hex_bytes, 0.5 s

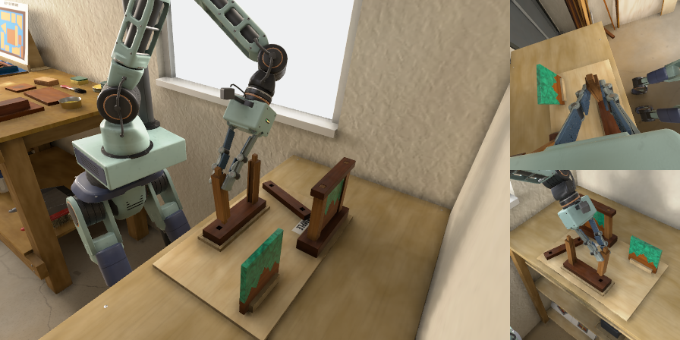R -52 379 605, -35 80 -49, -81 0 59, 23. Camera 565, 3 51 86, 100 -5 0

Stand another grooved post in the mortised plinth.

73587D7F580A9907ECFF2
